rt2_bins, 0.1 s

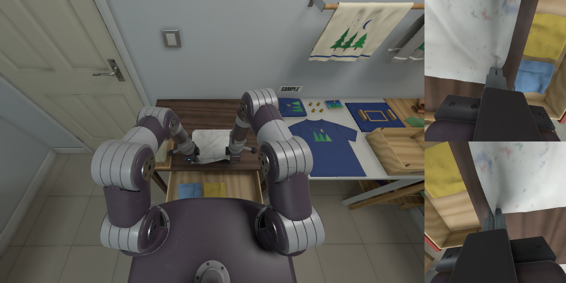R 422 -111 808, 0 0 -100, 100 0 0, 5. L 424 92 799, 1 -21 -98, -100 0 -1, 2. Base. Head 0 57. Camera 13 0 1633, 54 0 -84, 0 -100 0

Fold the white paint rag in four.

0 127 128 135 129 126 128 254 128 128 136 128 127 128 248 128 128 128 128 128
